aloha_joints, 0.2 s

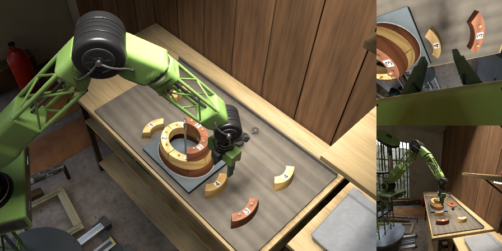R joints 10 41 101 0 38 -37, 858 -144 160, 0 0 -100, 45 -89 0, 58. Torso joints 706. Base. Camera 547 -904 1372, 16 62 -77, 96 -27 -2
[0.179, 0.720, 1.755, 0.001, 0.668, -0.645, 0.56, 0.706, 0.000, 0.000, 0.000]

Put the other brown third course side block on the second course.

[0.237, 0.778, 1.683, -0.001, 0.681, -0.696, 0.56, 0.706, 0.000, 0.000, 0.000]
